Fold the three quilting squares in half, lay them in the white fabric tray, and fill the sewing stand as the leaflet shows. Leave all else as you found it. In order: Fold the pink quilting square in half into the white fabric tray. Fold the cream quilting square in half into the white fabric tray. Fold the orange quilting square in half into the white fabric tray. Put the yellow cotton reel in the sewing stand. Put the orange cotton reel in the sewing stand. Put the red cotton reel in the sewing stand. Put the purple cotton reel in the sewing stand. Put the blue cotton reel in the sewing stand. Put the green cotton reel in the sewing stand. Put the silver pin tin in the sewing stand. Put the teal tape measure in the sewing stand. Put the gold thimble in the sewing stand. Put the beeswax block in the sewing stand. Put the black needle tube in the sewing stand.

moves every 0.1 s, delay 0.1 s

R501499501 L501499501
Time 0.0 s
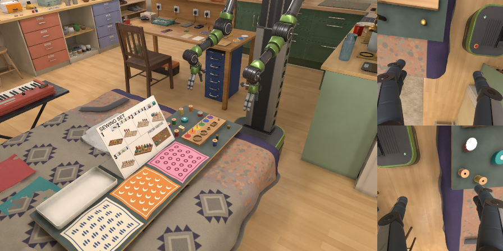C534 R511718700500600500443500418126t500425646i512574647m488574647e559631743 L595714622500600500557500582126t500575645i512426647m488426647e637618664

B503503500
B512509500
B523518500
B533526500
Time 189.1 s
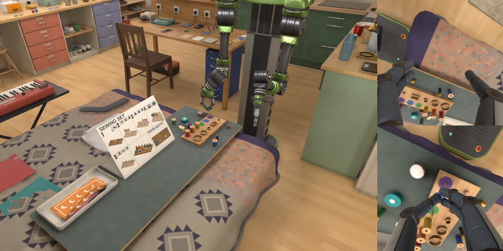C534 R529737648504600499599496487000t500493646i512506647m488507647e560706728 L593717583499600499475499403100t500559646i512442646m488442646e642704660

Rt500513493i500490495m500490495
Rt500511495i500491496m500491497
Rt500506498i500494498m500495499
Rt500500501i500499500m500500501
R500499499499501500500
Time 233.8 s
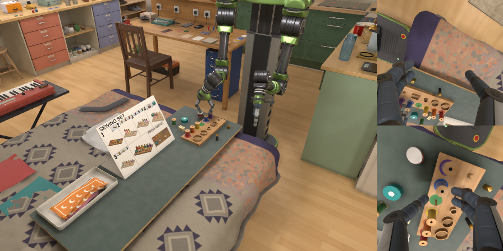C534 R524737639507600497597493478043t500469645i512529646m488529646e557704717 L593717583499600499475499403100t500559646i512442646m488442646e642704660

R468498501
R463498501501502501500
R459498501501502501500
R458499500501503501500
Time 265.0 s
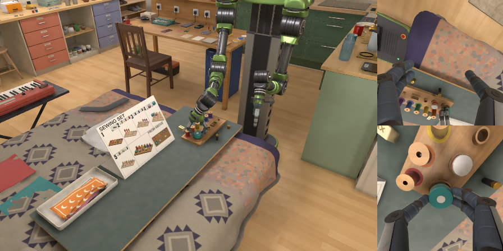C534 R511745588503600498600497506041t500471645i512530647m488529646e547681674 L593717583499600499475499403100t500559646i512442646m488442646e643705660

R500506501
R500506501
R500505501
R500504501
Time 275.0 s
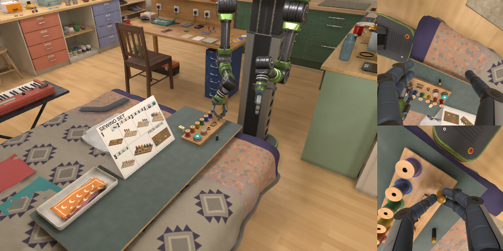C534 R548743635508600501600492504009t500486645i512513647m488512646e562685722 L593697583499600499475499403100t500559646i512442646m488442646e642684660

Rt500501499i500498499m500499499
Ri500499499m500499500
Rt500501500m500499500
Rt500502499i500498499
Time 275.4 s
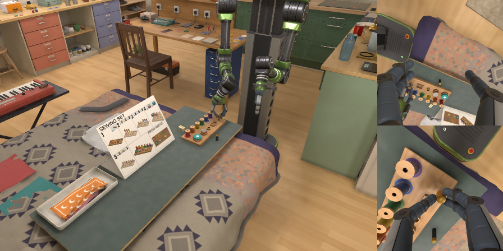C534 R548743635508600501600492504011t500485645i512513646m488513646e562685722 L593697583499600499475499403100t500559646i512442646m488442646e642684660

Rt500504499i500496499m500497499
hold
R500500502m500496499
R500500505m500497499
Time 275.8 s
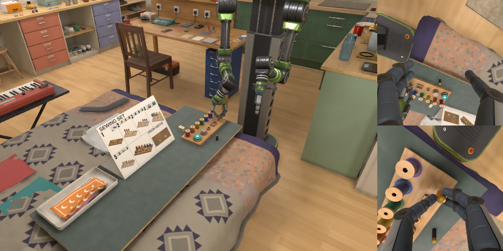C534 R548743635508600501600492504010t500486645i512513646m488513646e562685722 L593697583499600499475499403100t500559646i512442646m488442646e642684660

R499502508500500501500t500503499i500497499
R499503510t500502499i500498499m500498499
R499504510m500499499
R499504509t500501500i500499500m500499500
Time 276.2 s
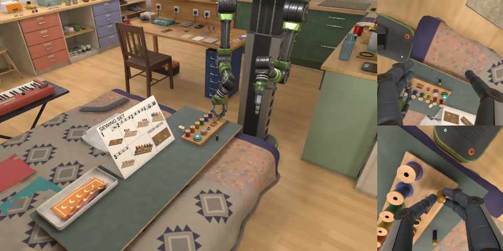C534 R548744637507600501600493504010t500485645i512513646m488512646e562685724 L593697583499600499475499403100t500559646i512442646m488442646e642684660

R500504506t500502500
R500504504t500504499i500497499m500497499
R500504502
R500504501t500502499i500498499m500498499
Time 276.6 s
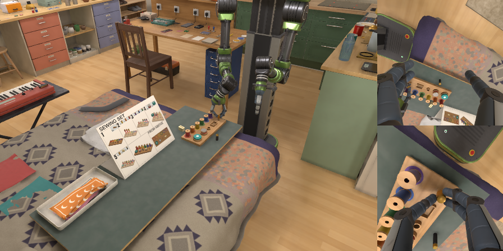C534 R547746639507600501600493504010t500486645i512513647m488513646e562685726 L593697583499600499475499403100t500559646i512442646m488442646e642684660

R500504500t500501499m500499499
R500504500i500499500
R500504501t500501500
R500505501t500503499i500497499m500498500
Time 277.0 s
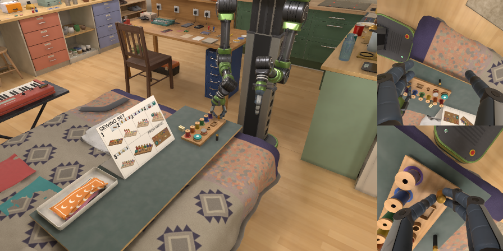C534 R547747639507600501600493504011t500485645i512513647m488513646e562685725 L593697583499600499475499403100t500559646i512442646m488442646e642684660

R500505501t500506498i500495498m500496499
R501506501t500505498
R501506501i500496499m500497499
R501506501t500503499i500497499
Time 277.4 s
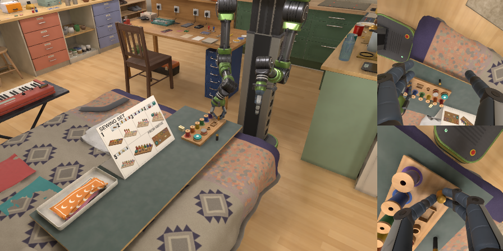C534 R547749639507600501600493504009t500486645i512513646m488513646e562685725 L593697583499600499475499403100t500559646i512442646m488442646e642684660

R500505501
R500503500
R500502500
Rt500502500m500498500
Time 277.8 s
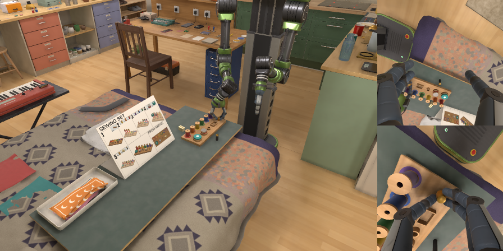C534 R547751639507600501600493504010t500486645i512513647m488513646e562685725 L593697583499600499475499403100t500559646i512442646m488442646e642684660

R500501501
hold
Rt500502499i500498499m500499499
Rt500501499i500499499
Ri500499500
Rt500501500m500499500
Rt500504499i500496499m500497499
Rt500502499i500498499m500498499
Rt500499500i500500499m500500499
Rt500498500i500502500m500502500
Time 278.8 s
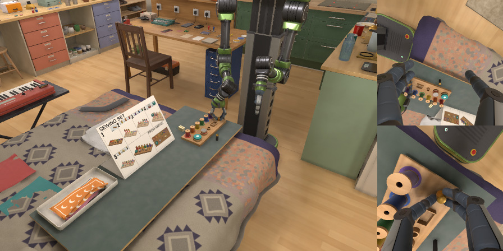C534 R547751639507600501600493504010t500486645i512513647m488513646e562685725 L593697583499600499475499403100t500559646i512442646m488442646e642684660

Rt500497500i500503500m500503500
Rt500496500i500504500m500505500
Rt500493500i500508500m500508500
hold
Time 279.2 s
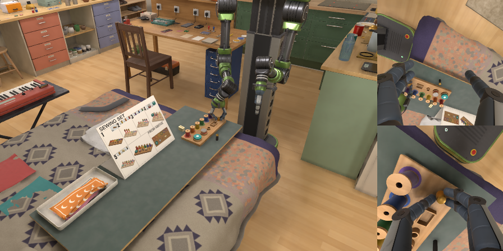C534 R547751639507600501600493504016t500483645i512516646m488516646e562685725 L593697583499600499475499403100t500559646i512442646m488442646e642684660

Rt500496501m500505501
Rt500498501
hold
R500496501
R500491501
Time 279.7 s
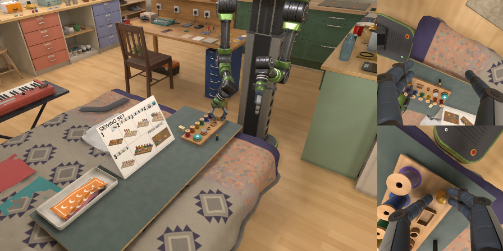C534 R547751639507600501600493504029t500476646i512522646m488523647e562685725 L593697583499600499475499403100t500559646i512442646m488442646e642684660

R500483501
R501475501
R501472501
R501475501
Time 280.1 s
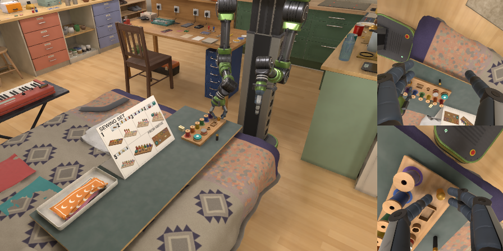C534 R547747639507600501600493504029t500476646i512522646m488523647e562685726 L593697583499600499475499403100t500559646i512442646m488442646e642684660

R500482501
R500489500
hold
hold
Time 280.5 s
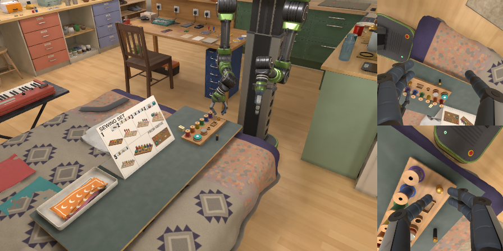C534 R547740639507600501600493504029t500476646i512522646m488523647e562686726 L593697583499600499475499403100t500559646i512442646m488442646e642684660

hold
hold
R497498500499499501500t500495500i500506500m500505500
R492497498499497502500
R486494496499495503500
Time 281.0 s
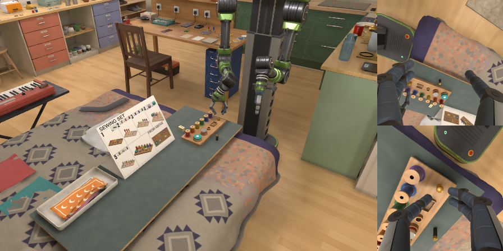C534 R547740639506600501600494505034t500474646i512525646m488525647e562685726 L593697583499600499475499403100t500559646i512442646m488442646e642684660

R481492494500492504500i500502500
R475490491500490504500
R471490490500488504500
R467492489499487503500
